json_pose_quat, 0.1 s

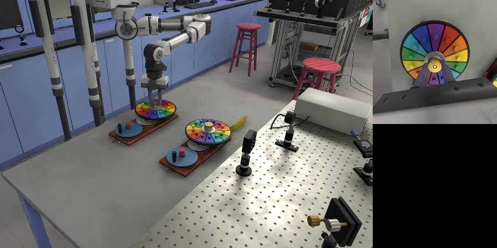R 502 -179 96, 0 0 -100, 96 28 0, 30. Base. Camera 1139 -1169 693, -37 77 -52, 89 45 2
{"arm": {"position": [0.502, -0.179, 0.096], "rotation": [0.000, -0.601, -0.799, 0.001], "gripper": 0.030}, "base": [0.000, 0.000, 0.000]}

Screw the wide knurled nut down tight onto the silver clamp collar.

{"arm": {"position": [0.503, -0.178, 0.095], "rotation": [0.000, -0.709, -0.705, 0.001], "gripper": 0.026}}
